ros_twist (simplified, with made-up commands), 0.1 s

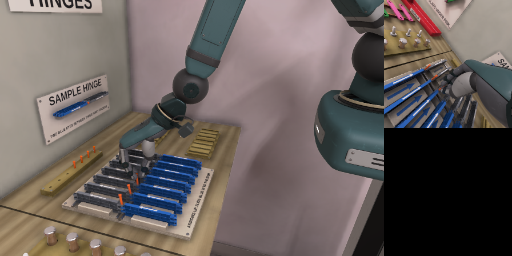R 513 228 69, 0 0 -100, 90 43 0, 0, tips 16 42 124, 24 55 125, 7 53 125. Base. Camera 215 647 414, 34 -85 -41, -92 -39 4

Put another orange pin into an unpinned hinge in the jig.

twist: {linear: {x: 0.000, y: 0.000, z: -0.016}, angular: {x: 0.00, y: 0.00, z: 0.00}}
gripper: {position: 0.000}
thumb: {thumb_x: 0.000, thumb_y: 0.000, thumb_z: 0.000}
index: {index_x: 0.000, index_y: 0.000, index_z: 0.000}
middle: {middle_x: 0.000, middle_y: 0.000, middle_z: 0.000}
cmd_vel: {linear: {x: 0.000, y: 0.000}, angular: {z: 0.00}}
